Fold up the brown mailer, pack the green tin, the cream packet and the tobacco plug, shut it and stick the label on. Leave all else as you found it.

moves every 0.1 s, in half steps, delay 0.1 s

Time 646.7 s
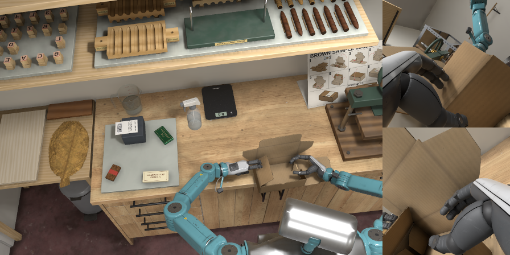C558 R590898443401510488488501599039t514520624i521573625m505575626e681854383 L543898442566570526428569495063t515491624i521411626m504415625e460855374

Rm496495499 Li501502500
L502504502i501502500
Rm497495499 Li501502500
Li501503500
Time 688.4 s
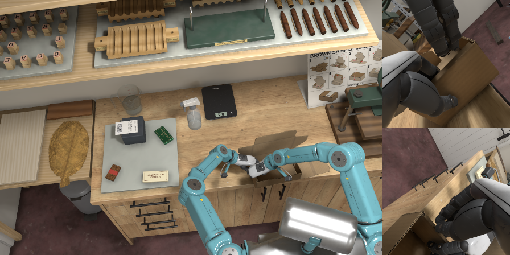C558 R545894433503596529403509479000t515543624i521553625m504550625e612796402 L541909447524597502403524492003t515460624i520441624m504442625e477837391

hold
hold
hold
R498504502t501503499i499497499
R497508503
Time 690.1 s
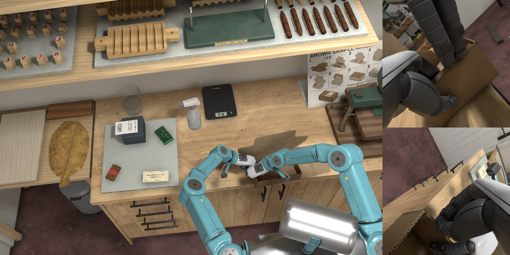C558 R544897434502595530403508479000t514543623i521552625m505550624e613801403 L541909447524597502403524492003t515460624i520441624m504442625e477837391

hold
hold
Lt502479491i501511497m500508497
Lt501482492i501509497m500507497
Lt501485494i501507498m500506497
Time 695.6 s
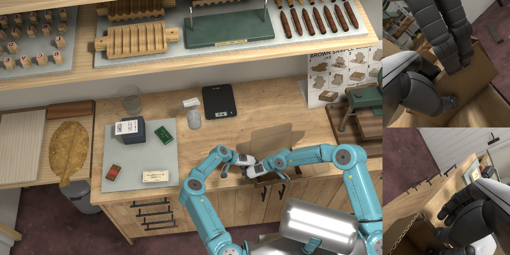C558 R542897434494595530402501479012t514535623i521562625m504562625e618805406 L541909447524597502403524492005t515461624i521440625m504442625e477838391

Rt503494502
hold
Rt503494502
Rt504494502
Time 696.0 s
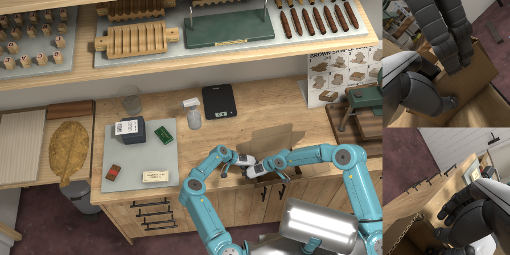C558 R542897434494595530402501479013t514533624i521562625m504562625e618805406 L541909447524597502403524492005t515461624i521440625m504442625e477838391

R503522503t504494502
R503526503t504494502
R505528503t504494502
R506530501t504493502
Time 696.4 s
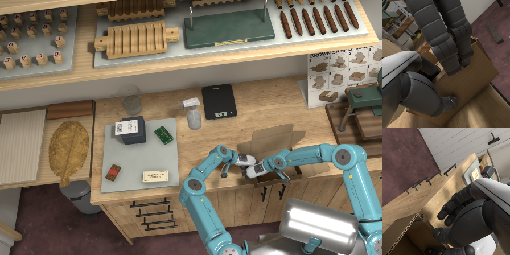C558 R542897434494595530402501479014t514533624i521562625m504562625e618805406 L541909447524597502403524492005t515461624i521440625m504442625e477838391

R504534501
R504536501t505492502
hold
R503536503t505492503
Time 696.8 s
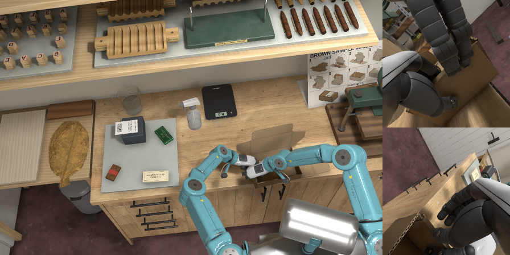C558 R542897434494595530402501480013t514534623i521562625m504562625e618805406 L541909446524597502403524492005t515461624i521440625m504442625e477838391

Rt506491503
hold
Rt506490503
hold
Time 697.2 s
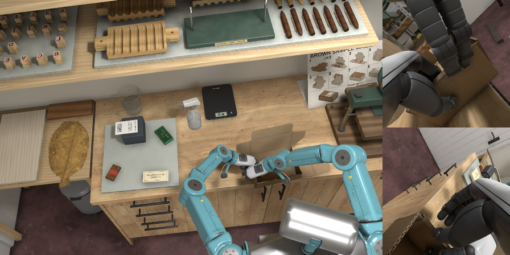C558 R541897434495595530402501480013t514533624i521562625m504562625e618805406 L541909446524597502403524492005t515461624i521440625m504442625e477838391

Rt506490503
hold
Rt506490503
R506536501 Lt503487496i500506498m500506498
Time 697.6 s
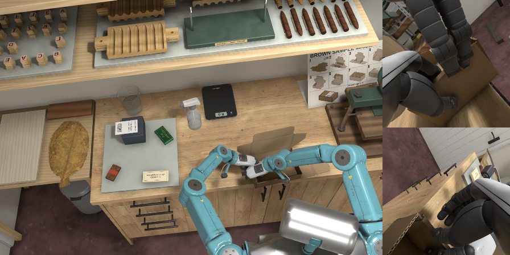C558 R541897434495595530402501480014t514533624i521562625m504562625e618805406 L541909446524597502403524492005t515461624i521440625m504442625e477838391

R506524501t507490502 Lt504478491i499512496m500509496
R506508501t507490502 Lt505474488i499515494m501510495
R505480497 Lm501510495
R508454491495502503500t506488501i500503500m500502500 Li499516494m501511495
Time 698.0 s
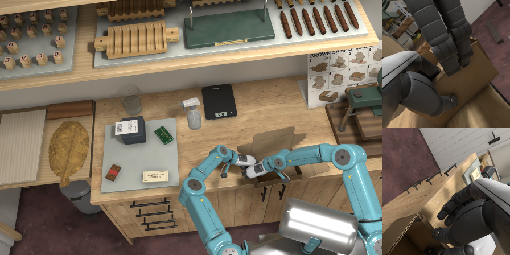C558 R542896434495595529402502479018t517529626i521562625m504562625e619803405 L541909447524597502403524492004t515460623i521440625m504442625e477837391

R523448489491514506500t499492499i500508500m500508500 Lt504476489
R539466490484524509500t495494498i500513500m500513500
R549478492479530510500t495491498i500516500m500515500
R551482492479530510500t496493499i500513500m500513500
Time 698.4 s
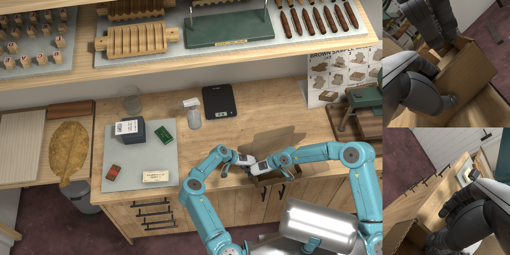C558 R547888431494597522401496491039t518518625i521572625m504572625e627796404 L541909446524597502403524492003t516460623i521440625m504442626e477837391

R549482492479530510500i500507500
R546484493479530510500 L498500498
R544490497478530510500 L495500497500504500500
R537494500475526511500 L493500496500506500500
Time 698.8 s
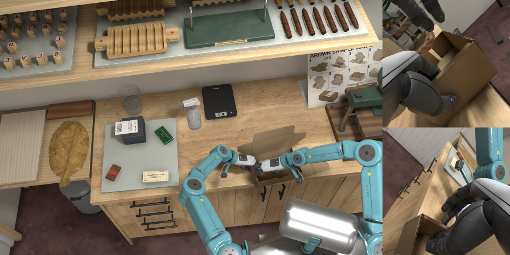C558 R558884429490599509402488514055t515512624i521581625m504582625e638793402 L541909446524597502403524492003t516460623i520440625m504442626e476837391

R529498500474522515500 L493498496500506498500
R522500501473520519500 L491498494500508498500
R518502502473520519500 L489498494500508500500
R516504501473520519500 L489500494500510500500
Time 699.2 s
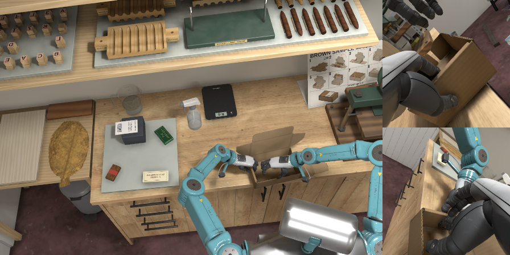C558 R563883429477597491408481535055t515512624i521581625m504582625e650800402 L539908445524597501403524498003t516460623i520440625m504443625e476838390

R516504499473520521500 L489500494500510500500
R518504502475520521500 L491502494500508500500
R518504502475520519500 L491500494500508500500
R516504501473518519500 L493500496t502476489
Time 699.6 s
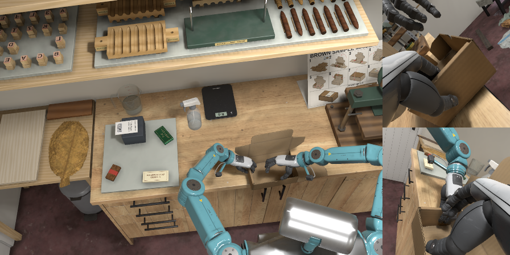C558 R566884428463590480417477550055t515512624i521581625m504582625e661810401 L537908444524597499403524504003t516460623i520440625m504443625e476838390

R514504501473518521500 L495500497500504500500
R516504501473520521500
R516504501473520519500e541556482
R516504501473520519500e537552481
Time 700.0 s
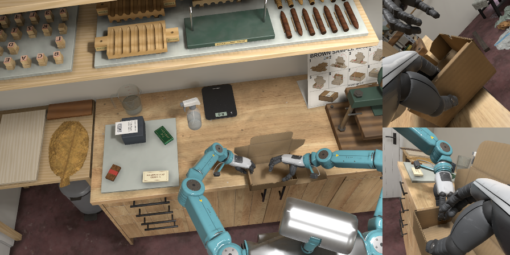C558 R569884428447579469428477566055t515512624i521581625m504582625e669821398 L536908443524597499403524506003t516460623i520440625m504443625e476838390

R516504501473520521500
R515502499473518521500
R515504499473518521500
R514504501473520519500
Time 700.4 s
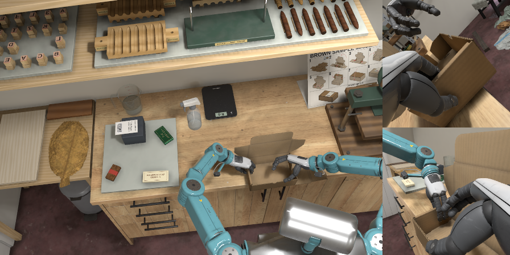C558 R572884428430561463443483580055t515512624i521581625m504582625e676831394 L536908443524597499403524506003t516460623i520440625m504443625e476838390

R514504501473520519500
R515502499475520521500
R515502499475520521500
R516502499473520519500
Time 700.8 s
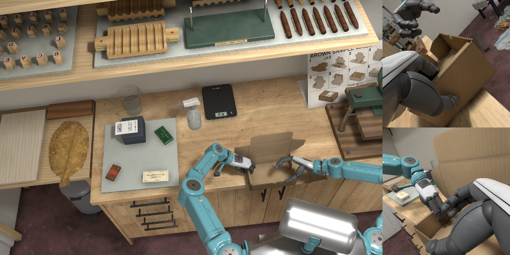C558 R574884428418545464456490589055t515512624i521581625m504582625e681840388 L536908443524597499403524506003t516460623i520440625m504443625e476838390

R527504500478522518500
R543506501485526515500 Lt501477489i500517493
R566510500492532509500
R580514497497536505500
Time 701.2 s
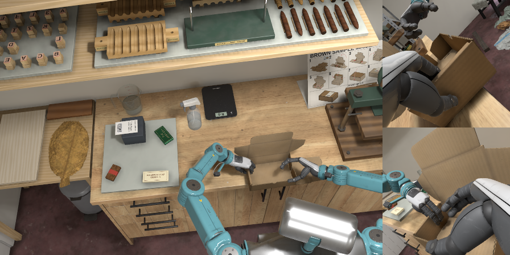C558 R581884429408531474473499596055t515512624i521581625m504582625e688849377 L536909443524597499403524506003t516460623i521440625m504443625e476838390

R581516495499534504500 Lt501477490i499516494
R573514495500530502500
R566514496500528502500
R564516495502528502500
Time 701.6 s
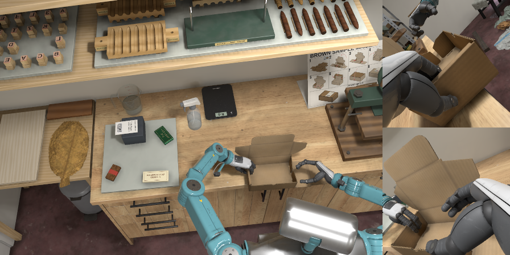C558 R597887429404529497496500600055t515512624i521581625m504582625e695856357 L536908443524597499403524506004t515460624i522441625m504442626e476838390

R565516493502530502500
R566524487499532504500
R566534479499532504500
R565546471501532504500
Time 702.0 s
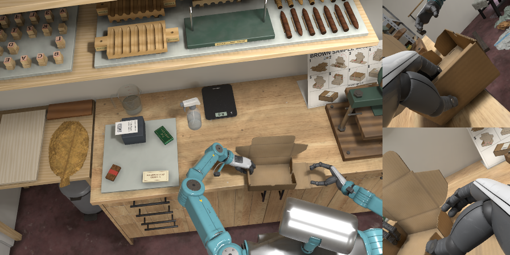C558 R612892427406527520521500598055t515512624i521581625m504582625e695865337 L536908443524597499403524506004t515460624i522441625m504442626e476838390

R561556464501534504500
R558560459501534504500
R553558460502532502500 Lt503476489i498514494m500511494
R542548468502526502500
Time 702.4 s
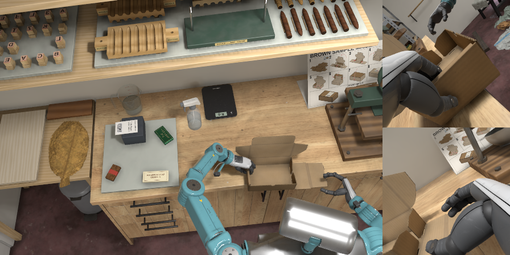C558 R624902420412525539541500591055t515512624i521581625m504582625e684875314 L536908443524597499403524506004t515460624i522441625m504442626e476838390

R527534477502518502500
R515518487
R507508495
L500500500
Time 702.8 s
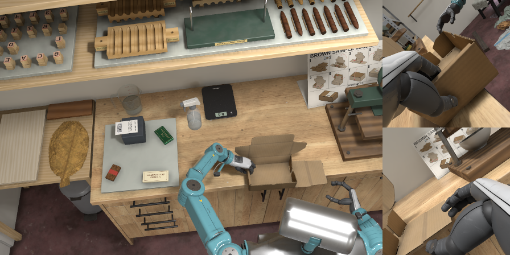C558 R630908417416524549550499587055t515512624i521581625m504582625e678878307 L536908443524597499403524506004t515460624i521441625m503443625e476838390

hold
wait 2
Lt502477490m502510495
R498500500500502500500 Lt501489496i500507498m501505498
Lt500501500i500499500m499500500
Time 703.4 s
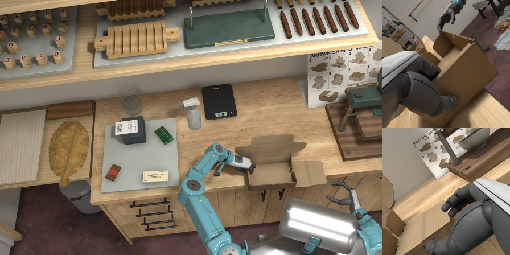C558 R629908417416524549550499586055t515512624i521581625m504582625e678878307 L536909443524597499403524506004t515460624i521440625m504442626e476838390

R500500500 Lm499499500
Lt500501500i500499500m499499500
Lt500501500i500498500m500498500
Lt500503500i500497500m500497500
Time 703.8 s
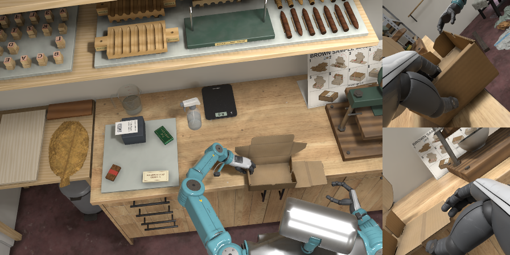C558 R629908417416524549551499586055t515512624i521581625m504582625e677878306 L536909443524597499403524506010t515463624i521437625m502440626e476838390

Lt500512500i500490500m501491499
Lt500516500i500488500m501488499
Lt500512500i500492500
Li500498500
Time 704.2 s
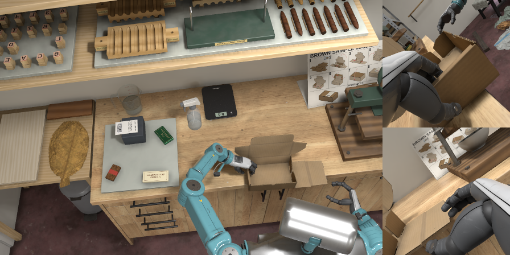C558 R629908417416524549551499586055t515512624i521581625m504582625e677878306 L536908443524597499403524506035t515477624i521427625m503428625e476838390

hold
hold
L500496500m501500500
L500488500
L500480500
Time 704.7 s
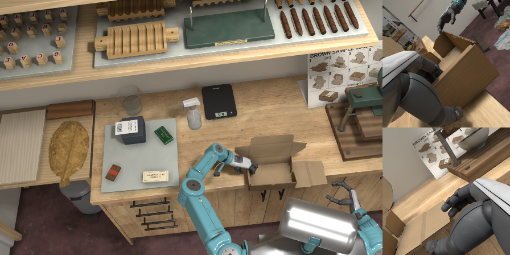C558 R629908417416524549551499586055t515512624i521581625m504582625e677878306 L536908443524597499403524506036t515478624i521427625m504427625e475837390

L500476500
L500466500498494508500
L498456500498486518500
L500452500499478524500
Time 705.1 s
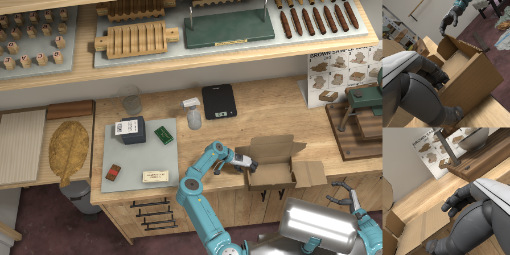C558 R629908417416524549551499586055t515512624i521581625m504582625e677878306 L536902443520598499402520503036t515478624i521427625m504427625e473830390

L502454498499476526500
L515460499497474522500t500495500i500506500m500506500
L531470498499472516500t500489500i500511500m500511500
L551486499500468508500t500489500i500512500m500512500
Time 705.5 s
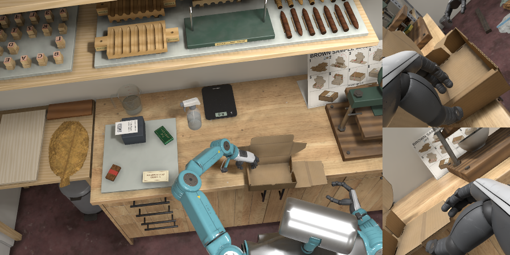C558 R629908417416524549551499586055t515512624i521581625m504582625e677878306 L537893443504600500401504485030t515476624i521431625m504431625e475815390

L572502497502466500500t500498500i500502500m500501500
L572524497501470496500t501490497i499507497m500503498
L558548498501478496500t500498500i500502500m500503500
L533570501500486498500
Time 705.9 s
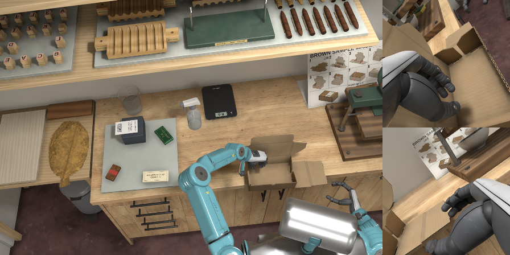C558 R630908417416524549551499586055t515512624i521581625m504582625e677878306 L551895443503600501407503463011t515466623i521440624m504438624e485810393

L512586501t500504501i500497501m500498501
L502580500t501490498i499506498m500503499
L500560498t500499500i500501500m500501500
L500540500t500496499i500503499m500502499
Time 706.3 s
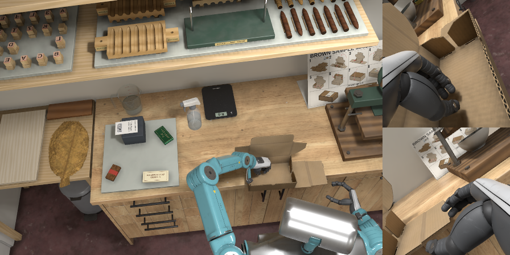C558 R629908417416524549551500586055t515512624i521581625m504582625e677878306 L554911443503600501409503459006t516463623i521443624m504441625e489821396

L500530500t501492497i500506498m500504499
L500520500t500503501i500498501m500499501
L500524498t499504502
Lm500498501
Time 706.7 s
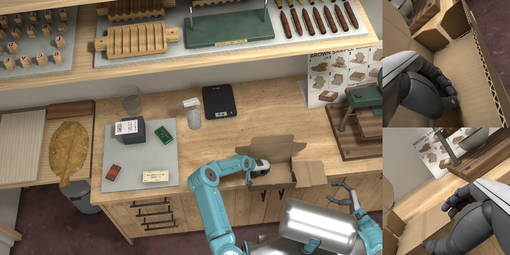C558 R629908416416524549551499586055t515512624i521581625m504582625e677878306 L554915443503600502409504459002t516461622i521445624m504443624e489823396

Lt499501501i500499500m499500500
Lt499500500i500501500
Lt499501501i500501500
Lt499502501i500499500
R500504502 Lt499502501i500499500m501499500
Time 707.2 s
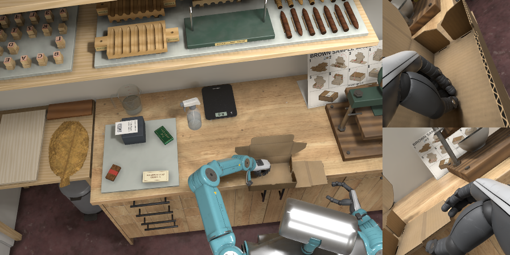C558 R629908416416524549551499586055t515512624i521581625m504582625e677878306 L554915443503600502409504459004t516462623i521443625m504442625e489823396

R500514502 Lt499503501
R500528502
R500550500 Lt499503501
R498564502498502500500 Lt499501501
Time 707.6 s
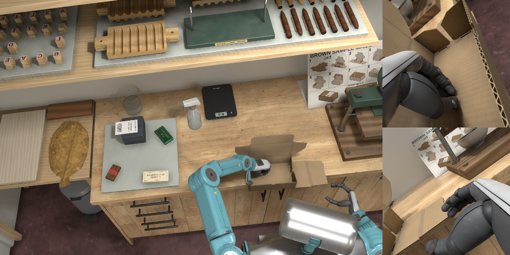C558 R629916416417524550551499586055t515512624i521581625m504582625e675880307 L554915443503600502409503459004t516462623i521443625m505441625e489823396

R487560512 Li500501500m500501500
R478544526 Lt499500500
R471522539
R469504542498500500500 Lt499501501
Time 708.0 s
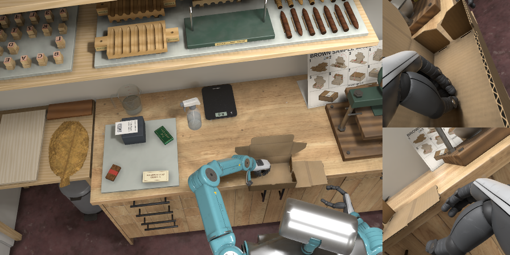C558 R625923420417524550551500586055t515512624i521581625m504582625e670886312 L554915443503600502409503459004t516462623i521443625m505442625e489823396

R472486537497498497500 Lt499501501i500499500
R479472530495494495500 Lm500499500
R490456520495492493500
R498450512496488491500 Lt499502501
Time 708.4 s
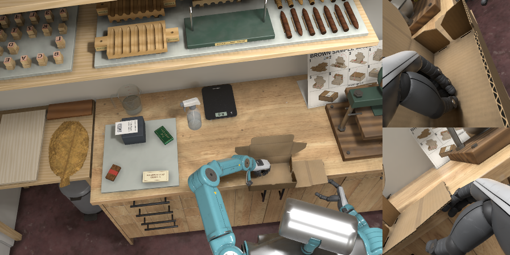C558 R621918426416528546548500587055t515512624i521581625m504582625e673886318 L554915443503600502409503459004t516461623i521443625m505442625e489823396

R502456511496478491500
R505468513498468491500 Lt499501501i500501500
R506478518498464491500 Lm500501500
R506480520496462491500i500501500
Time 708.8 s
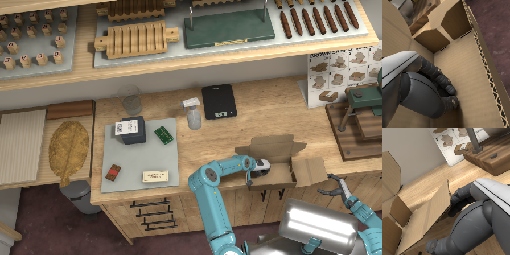C558 R621911427410534528530500595055t515512624i521581625m504582625e689873332 L554915443503600502409503459004t516461623i521443625m505442625e489823396

R508480522496462489500
R511480525500462490500t500502500i500499500e533414595 Lt499502501
R509480535506466491500t500501500m500498500 Lt499503501i500499500m500499500
R503480542509470494500t500502500i500498500m500497500
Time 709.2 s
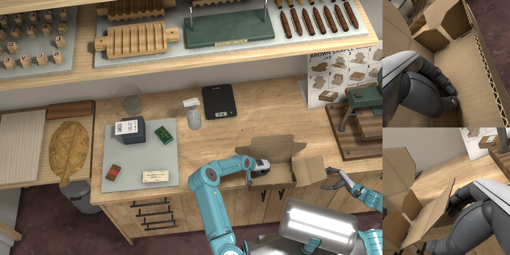C558 R622907431409541504504498600053t515513624i521580625m504582625e697856351 L554915443503600502409503459003t516461623i521443625m505442625e489823396

R501480545513472495500t500504500i500498500m500498500 Lt499504501
R497480542515474495500t501509500i500495500m500498500 Lt499503501
R488476528520480494500t500501500i500501500m500499500 Lt499501501
R479474514524484493500t500498500 Lt499500500i500501500m500501500
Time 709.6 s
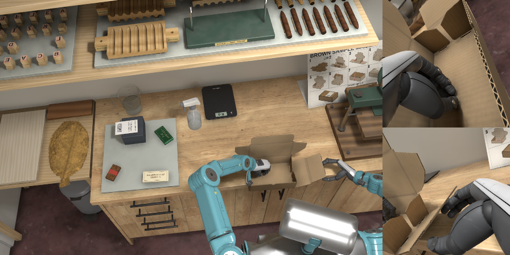C558 R622902438411544493486487598044t516518624i521576625m504579625e695854361 L554915443503600502409503459004t516462623i521443624m505441625e489823396

R476474507524486493500i501505500 Lt499499500
R476472507524488495500
R476472507526488495500
R474476507526486495500 Lt499500500
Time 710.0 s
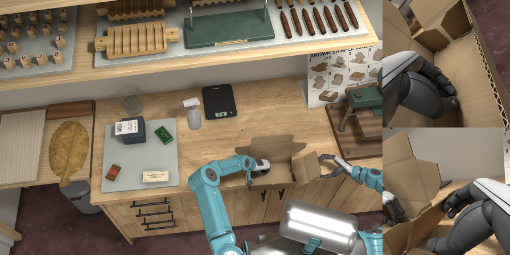C558 R617896439414550493475470592050t515515624i521580625m504579625e694855362 L554915443503600502409503459004t516462623i521443625m505442625e489823396

R468482506528484494500
R464486505532484493500 Lt499500501
R460490504533482491500
R458492503532482493500
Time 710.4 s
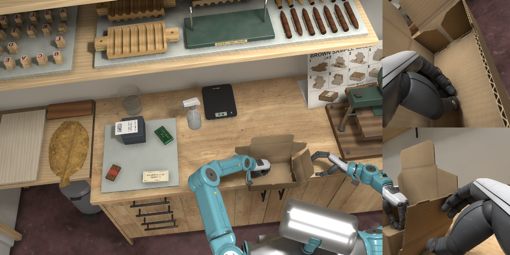C558 R609893440418557495461450578050t515515624i521580625m504579625e691857365 L554915443503600502409503459003t516461623i521444624m505443625e489823396

R460492504532482493500
R462494504532482493500t500498500i500501501m500501500 Lt499502500m500499500
R466498505532482493500 Lt499503501i500499500
R471504504532482493500t500498500i500502500m500502500
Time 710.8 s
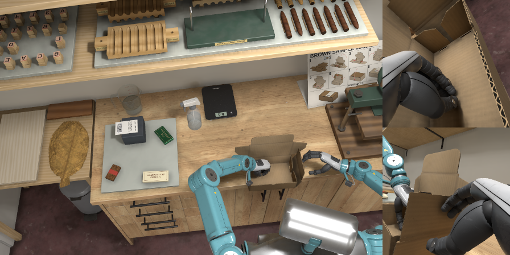C558 R602892440421562498450438560052t515514624i521581626m504580625e687861369 L554915443503600502409503459003t516461622i521444624m505442624e489823396

R474508505532484493500m500502500 Lt499502501
R474508505532484493500t500498500i500503500m500503500 Lt499500500i500500501
R474508505533482491500t500498500 Lt499499500i500501500m500501500
R476508505528484492500
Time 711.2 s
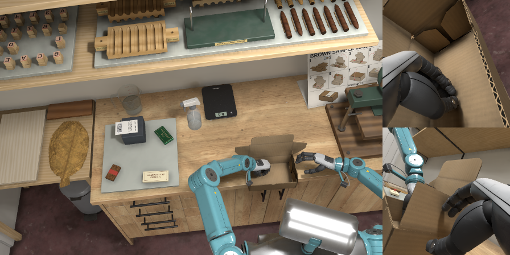C558 R597893441425566505440429537056t515512624i521583626m504583625e682864373 L554915443503600502409503459003t516462623i521445624m505442625e489823396

R485506503517490496500
R493504503
Ri500500499 Lt499500501
hold
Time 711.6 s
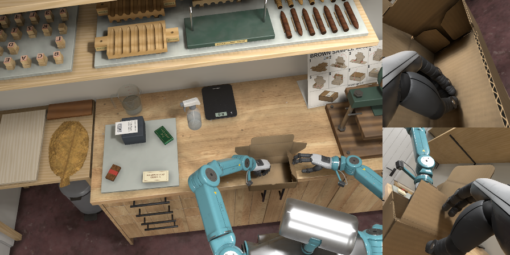C558 R595894441426567507437428529057t515511624i521584626m504583625e681865374 L554915443503600502409503459003t516462623i521444624m505443624e489823396

Li500499500m500499500
Rt500499500
R495506505507496497500m500501500 Lt499502501
R489510506518490494500i501500501 Lt499503501
R484514507524486491500t500499500i501501501m500501500 Lt499502501
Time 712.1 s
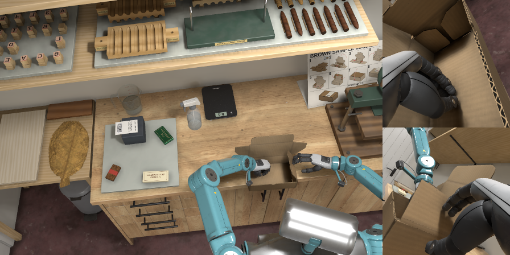C558 R594894441426567507436427525058t515510624i521584625m504583625e679865376 L554915443503600502409503459003t516461623i521444624m505442625e489823396

R484516509526486491500
R484518509529486490500t500498500i501501500m500502500 Lt499500500
R484516509529484490500t500499500i501500500m500501500 Li500501500
R484518507518484492500i501499500 Lm500501500
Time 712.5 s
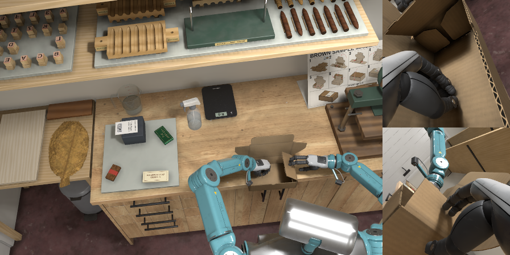C558 R591897443430570515429429500061t515509624i521586626m504585625e675866379 L554915443503600502409503459003t516461622i521444624m505442624e489823396

R487524505504488493500i501500500
R491526504494490491500i500498500 Lt499499500i500501500
R493526505490490492500i500499500
R493522505491492486500t500501500
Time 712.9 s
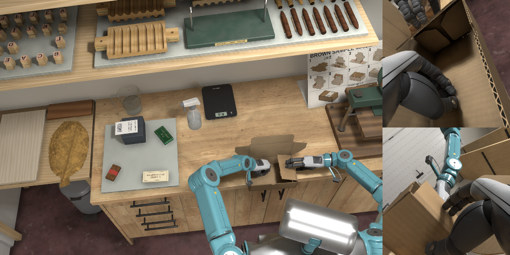C558 R589901443433573509426433495062t515509624i521586625m504585625e670866384 L554915443503600502409504459003t516462622i521444624m505443624e489823396

R491518504493496476500t501506500i500496500m500498500
R493512505496496469500t501507500m500497500
R493510505497496467500t500507500i500496500m500497500 Lt499500501
R493510505497498467500t500505500i500496500m500496500 Li500499500
